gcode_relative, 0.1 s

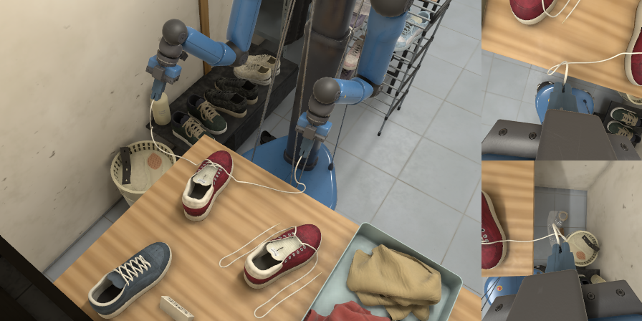R 489 -324 1059, 44 -12 -89, 14 -97 20, 3. L 371 171 989, 32 0 -95, 8 -100 2, 3. Base. Camera 1162 424 2039, -50 -31 -81, -55 84 2

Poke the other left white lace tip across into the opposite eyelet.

T1 G91 G1 X-2.8 Y17.4 Z-14.1 A4.4 B1.3 C-7.3 S0.0
T2 G91 G1 X-1.9 Y-22.3 Z-12.4 A-6.1 B1.3 C4.9 S0.0
